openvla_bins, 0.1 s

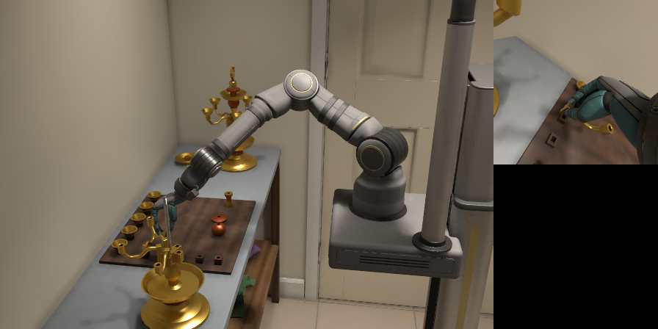R -212 174 1455, -3 98 20, -97 -8 22, 6, tips 13 31 105, 18 50 106, 4 48 106. Base. Camera 857, -2 -91 -42

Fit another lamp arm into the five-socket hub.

135 122 112 129 139 133 0 128 128 128 128 128 128 128 128 128 128 128 128
